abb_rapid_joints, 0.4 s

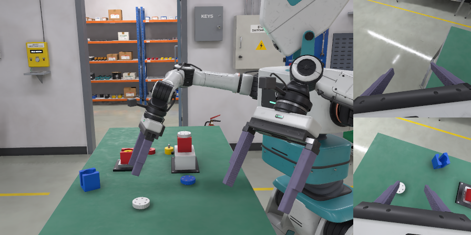R joints 100 31 -99 91 -103 75 71, 595 -135 111, 40 0 -92, -13 -99 -6, 86. L joints 95 73 -69 124 -105 96 62, 472 353 223, 52 14 -84, 26 -97 0, 128. Torso joints 343. Base. Camera 820 850 521, -34 -91 -24, -93 36 -2
T_ROB_R: MoveAbsJ [100.1,30.9,-98.5,91.4,-102.5,75.1,71.2], vmax, fine, tool0;
T_ROB_R: g_MoveTo 86.0;
T_ROB_L: MoveAbsJ [94.7,72.9,-69.2,124.0,-104.6,96.2,62.0], vmax, fine, tool0;
T_ROB_L: g_MoveTo 128.0;
Set_torso [343.2];
Set_base [0.0,0.0,0.0];

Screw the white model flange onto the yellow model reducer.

T_ROB_R: MoveAbsJ [95.0,13.0,-96.8,60.9,-86.5,84.5,34.6], vmax, fine, tool0;
T_ROB_L: MoveAbsJ [94.7,73.0,-69.1,124.0,-104.6,96.1,62.0], vmax, fine, tool0;
Set_base [-0.1,0.0,0.0];
